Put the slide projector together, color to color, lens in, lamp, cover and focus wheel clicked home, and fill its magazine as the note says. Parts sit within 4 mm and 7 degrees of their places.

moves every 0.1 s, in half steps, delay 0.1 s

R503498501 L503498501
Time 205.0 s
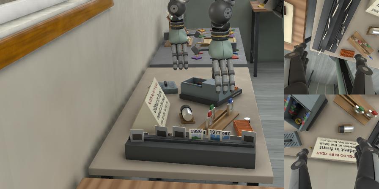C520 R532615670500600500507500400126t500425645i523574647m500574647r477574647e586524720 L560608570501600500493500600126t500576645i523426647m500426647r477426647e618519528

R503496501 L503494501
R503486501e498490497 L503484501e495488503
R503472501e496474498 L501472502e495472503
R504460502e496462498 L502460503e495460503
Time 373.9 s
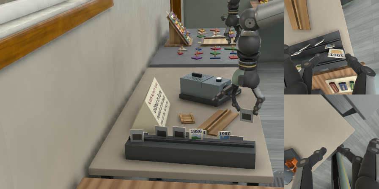C520 R619626810499600499582501557027t500477645i523599632m500521647r477603629e680531843 L582634579496600503578505438044t500545644i523397628m500484646r477397628e647534553

L519494625498542497500
L518494628498542497500
Re498502501 L520496627498540497500e401490536
L518494624497540499500e389484547
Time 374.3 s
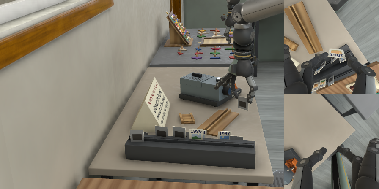C520 R619627810500600499582501557027t500477645i523599632m500521647r477603629e680531843 L585633606499600501555502416044t500545644i523397628m500484646r477397628e633533557

L517494622497540499500
L519494625498540497500
L521494626498540497500
L519494625497540499500
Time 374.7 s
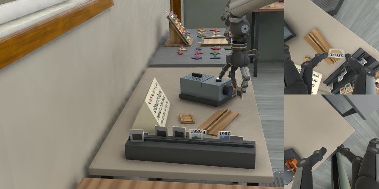C520 R619627810499600499582501557027t500477645i523599632m500521647r477603629e680532843 L589632633500600498527498404044t500545644i523397628m500484646r477397628e607531571

L519494625497540499500e393494630
L519494625498540501500e405478649
Re497494502 L519494625498540501500e425476658
L519494623497540502500e441480656
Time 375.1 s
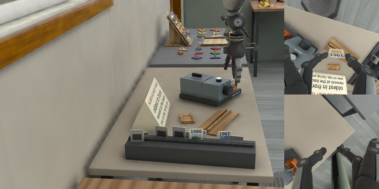C520 R619627810499600499582501557027t500477645i523599632m500521647r477603629e680532843 L592631660499600495496495400044t500545644i523397628m500484646r477397628e583529599

L521494626498542501500e461472665
L520496624498542501500e478478655
L518494621496542500500e494494642
L520496620496540500500e505502633
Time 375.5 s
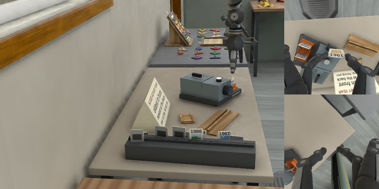C520 R619627810500600499582501557027t500477645i523599632m500521647r477603629e680531843 L596630688496600492466491406044t500545644i523397628m500484646r477397628e574524635

L518506612498536501500e515504623
L515518599498532501500e522514607
Re498502501 L512536574498526501500e521528580
L509550548500518500500e516538556
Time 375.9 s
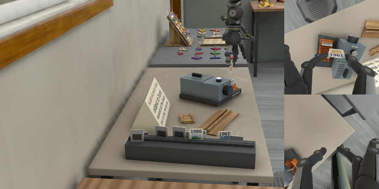C520 R619627810499600499582501557027t500477645i523599632m500521647r477603629e680531843 L599632713493599490441488420044t500545644i523397628m500484646r477397628e577525663

L504552523503508501500
L503554505
L502534499
L502514499
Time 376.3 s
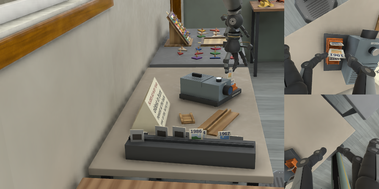C520 R619627810499600499582501557027t500477645i523599632m500521647r477603629e680530843 L600644720493599490435488425044t500545644i523397628m500484646r477397628e579533671

L502504499
hold
hold
hold
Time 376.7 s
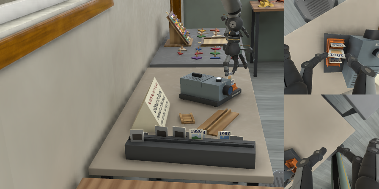C520 R619627810499600499582501557027t500477645i523599632m500521647r477603629e680530843 L600646720493599491435488425044t500545644i523397628m500484646r477397628e580535671

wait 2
L501498495
L500498493
hold
L501500497
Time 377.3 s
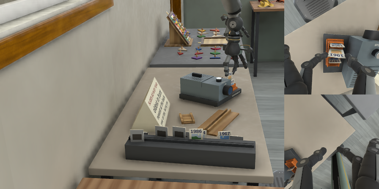C520 R619627810499600499582501557027t500477645i523599632m500521647r477603629e680530843 L600646719493599491435489425044t500545644i523397628m500484646r477397628e579535671

hold
hold
L503502494
L506506490501502502500
L506510490
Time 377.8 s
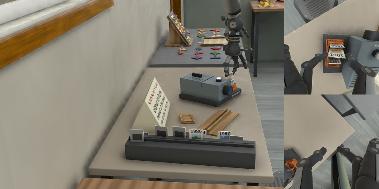C520 R619627810499600499582501557027t500477645i523599632m500521647r477603629e680530843 L600647719493599491435488425044t500545644i523397628m500484646r477397628e579535670

L503512494
L503510498
L503506501502500499500
L501506497508500493500
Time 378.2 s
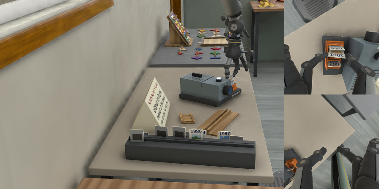C520 R619627810499600499582501557027t500477645i523599632m500521647r477603629e680530843 L600649718492599492434489426044t500545644i523397628m500484646r477397628e579537670

L496510493514500488500
L494514490515500487500
L496518489516500488500
L498518492511500491500
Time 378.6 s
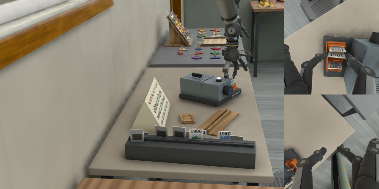C520 R619627810499600499582501557027t500477645i523599632m500521647r477603629e680530843 L600652717501600501434501425044t500545644i523397628m500484646r477397628e577539662

L500514496504500495500
L501506497502500499500
hold
hold
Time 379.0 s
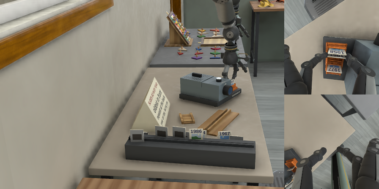C520 R619627810499600499582501557027t500477645i523599632m500521647r477603629e680530843 L599654717504600505434506425044t500545644i523397628m500484646r477397628e576542656

hold
Lt500512499m500496499
Lt500514498
Lt500514498m500496499
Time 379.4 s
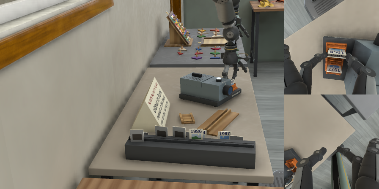C520 R619627810499600499582501557027t500477645i523599632m500521647r477603629e680530843 L599654717504600505434506425049t500549644i523397628m500482645r477397628e576542656

Lt500506499m500494500
Lt500499501m500496501
Lt500495502m500498501
Lt500494503
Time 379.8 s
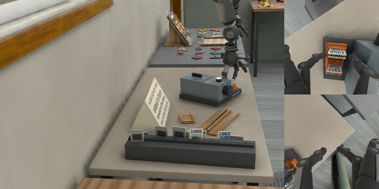C520 R619627810499600499582501557027t500477645i523599632m500521647r477603629e680530843 L599655717504600505434506425062t500556643i523397628m500477645r477397628e576542656

Lt500495502
Lt500498501m500501501
Lt500499500
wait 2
L502494499
